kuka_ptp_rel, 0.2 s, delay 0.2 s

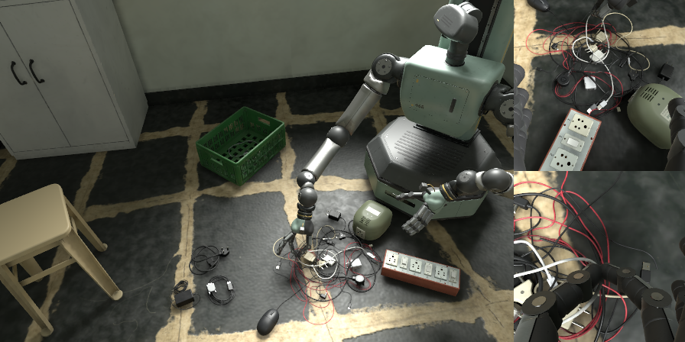R joints 33 16 -21 63 -35 -40 108, 752 -179 93, 60 25 -76, 54 -82 16, 0, tips 0 -6 145, 23 78 145, 0 7 148, -23 78 145. L joints 20 44 -17 134 -72 -28 171, 486 102 307, 50 -58 -64, -77 -64 -1, 126, tips 0 76 145, 23 -74 147, 0 -74 147, -23 -74 147. Torso joints 69. Camera 1421 383 1405, -48 -54 -69, -68 73 -9

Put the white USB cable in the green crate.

R: PTP_REL {A1 1.61, A2 -1.08, A3 -0.86, A4 -5.57, A5 1.08, A6 4.36, A7 -3.24}
